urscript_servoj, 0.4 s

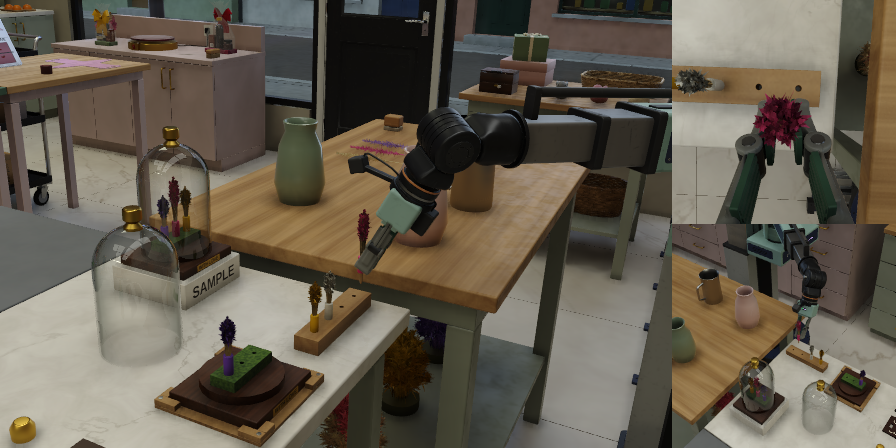R joints 41 93 78 107 -20 -73 47, 546 -529 57, 4 -47 -88, -100 -8 0, 11. Torso joints 638. Base. Camera 1461 -123 490, -84 -42 -35, -46 89 3
servoj([0.7148, 1.6170, 0.078, 0.107, -0.3489, -1.2712, 0.8210])
rq_move(225)
set_torso([0.638])
set_base([0.000, 0.000, 0.0000])

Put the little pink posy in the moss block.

servoj([0.6432, 1.6507, 0.100, 0.128, -0.2539, -1.2299, 0.5602])
rq_move(235)
